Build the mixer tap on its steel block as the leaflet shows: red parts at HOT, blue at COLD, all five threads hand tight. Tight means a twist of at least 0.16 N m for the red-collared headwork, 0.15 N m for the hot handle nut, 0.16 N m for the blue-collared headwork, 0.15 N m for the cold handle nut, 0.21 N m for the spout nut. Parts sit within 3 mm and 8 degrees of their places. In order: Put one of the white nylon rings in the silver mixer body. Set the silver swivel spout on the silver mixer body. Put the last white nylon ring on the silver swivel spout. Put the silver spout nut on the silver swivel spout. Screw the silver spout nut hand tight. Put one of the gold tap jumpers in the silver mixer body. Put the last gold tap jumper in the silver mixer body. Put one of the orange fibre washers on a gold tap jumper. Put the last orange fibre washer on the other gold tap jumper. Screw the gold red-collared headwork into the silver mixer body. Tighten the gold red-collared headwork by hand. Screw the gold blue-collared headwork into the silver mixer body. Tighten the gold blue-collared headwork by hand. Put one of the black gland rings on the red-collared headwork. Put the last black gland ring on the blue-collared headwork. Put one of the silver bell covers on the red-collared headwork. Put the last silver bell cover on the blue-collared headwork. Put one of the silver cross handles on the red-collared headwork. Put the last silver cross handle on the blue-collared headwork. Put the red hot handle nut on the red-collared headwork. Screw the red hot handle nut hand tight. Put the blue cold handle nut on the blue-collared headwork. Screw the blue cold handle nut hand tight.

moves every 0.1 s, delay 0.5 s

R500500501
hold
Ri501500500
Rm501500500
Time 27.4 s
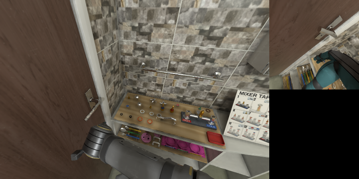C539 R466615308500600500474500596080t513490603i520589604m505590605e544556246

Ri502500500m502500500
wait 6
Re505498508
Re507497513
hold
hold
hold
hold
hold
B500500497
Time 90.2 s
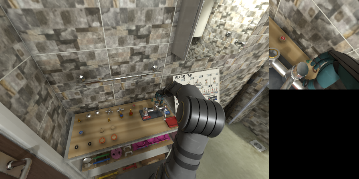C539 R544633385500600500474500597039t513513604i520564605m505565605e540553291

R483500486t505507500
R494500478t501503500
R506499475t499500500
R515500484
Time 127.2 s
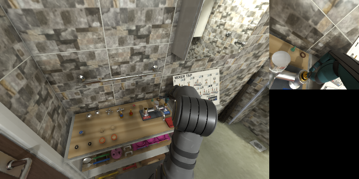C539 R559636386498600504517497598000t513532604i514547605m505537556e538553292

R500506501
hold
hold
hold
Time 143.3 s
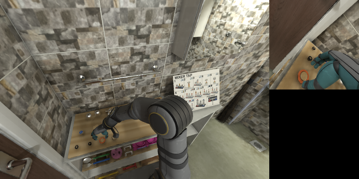C539 R453652327496600500401496491044t513511604i520567606m506568605e523554293

hold
hold
Rt500504500i500497500m500497500
Rt500506500i500495500m500495500
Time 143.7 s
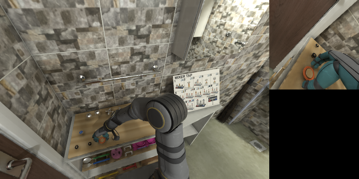C539 R453657327496600500401496491044t513511604i520567606m506568605e522556298

Rt500506500i500495500m500495500
Rt500505500i500494500m500495500
Rt500504500i500494500m500495500
Rt500499500i500496500m500495500
Rt500503499i500498499m500498499
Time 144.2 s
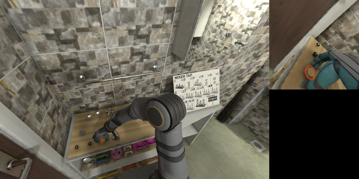C539 R453658327496600500401496491041t513512604i520566606m506567605e522556298

Rt500504499
R501499500t500505499
R502494501
R504488502
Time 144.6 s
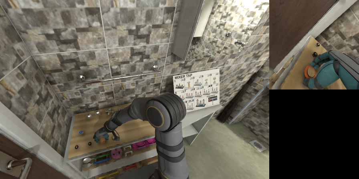C539 R453658327496600500401496491032t513516604i520561606m506561606e522556298

R513484507500502500500
R524482513500504500500t500503500
R536481521500507500500
R546479526500509500500
R553479530500511500500
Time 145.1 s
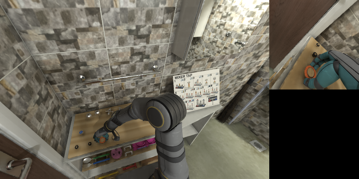C539 R453657327496600500401496491032t513517604i520561605m506562605e523555297

R558479532499512500500
R560479533499512500500
R560479533500512500500
R561479534500513500500
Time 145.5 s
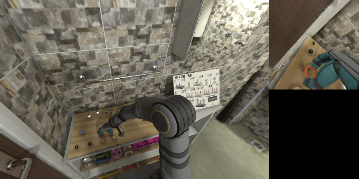C539 R463651333496600500400496497032t513517604i520561605m506562605e526552290

R561480534500513499500
R561480534500513499500
R561480534500513499500
R561480534500513500500
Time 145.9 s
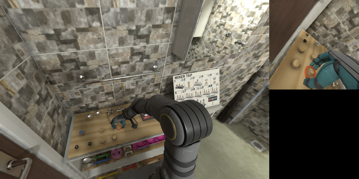C539 R482644343495600501401495511032t513517604i520561605m506562605e530550285

R561480534500512500500
R561480534500512500500
R561480534500513499500
R561481534500513499500
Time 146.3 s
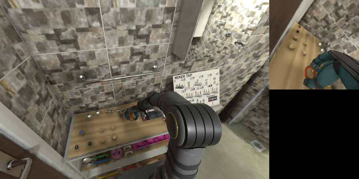C539 R502637354496600502403495525032t513517604i520561605m506562605e533550284

R561482534500513499500
R562486534500513500500
R562492534500513500500
R559503533500512500500
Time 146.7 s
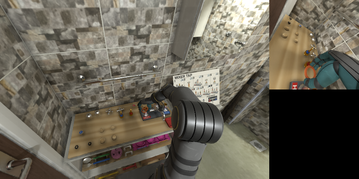C539 R522630365496600502408495539032t513517604i520561605m506562605e537551288

R554514530501511500500
R542525523501510499500t501504500
R528532515501508499500
R515531509500506499500
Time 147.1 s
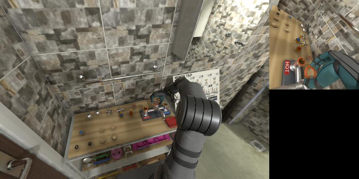C539 R543625376496600502415496552032t513517604i520561605m506562605e542555295

R507527504
R502517502
hold
hold
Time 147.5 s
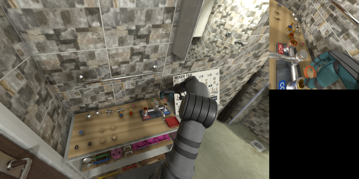C539 R558632385497600503421496561032t513517605i520561605m506562605e549561303

hold
hold
hold
hold
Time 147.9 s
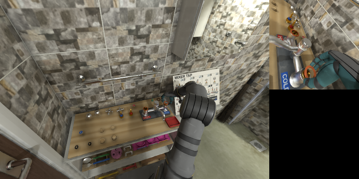C539 R560639386497600503423496564032t513517605i520561605m506562605e550564306

R500501500
R499502500
R499504500
R499505501
R500505501
R500505501
R500504500
R499503499
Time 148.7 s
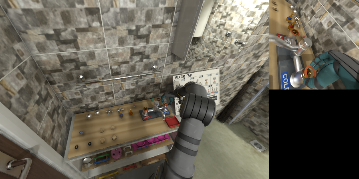C539 R559639386497600503423496564032t513517605i520561605m506562605e550564306

hold
R500501499
R501501500
hold
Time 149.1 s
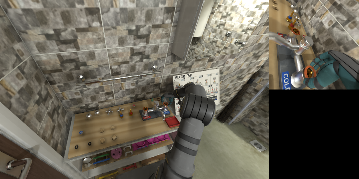C539 R559641386497600503423496564032t513517605i520561605m506562605e551564306

R501501501
hold
R500500502
R499500501
